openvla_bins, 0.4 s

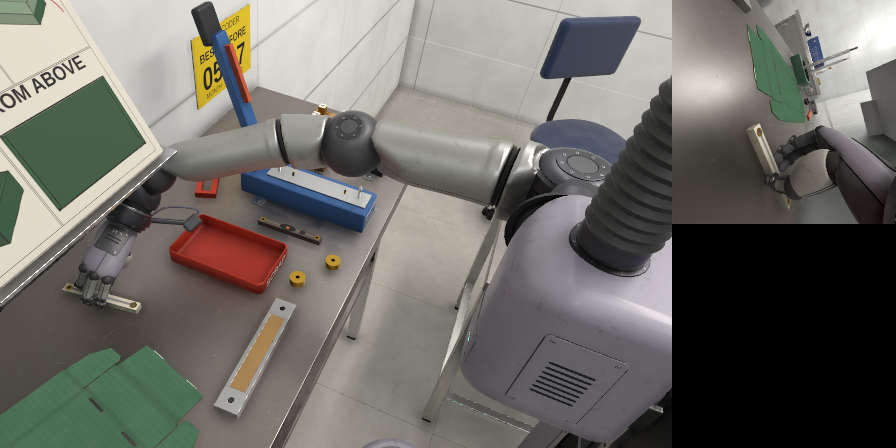R -349 105 753, -46 70 55, -14 55 -82, 11, tips 12 27 105, 20 51 106, 5 49 105, -9 34 55. Base. Camera 645, 10 -72 -69

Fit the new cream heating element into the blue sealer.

129 121 121 128 128 128 0 128 134 126 127 124 126 128 125 127 128 128 125 128 128 128
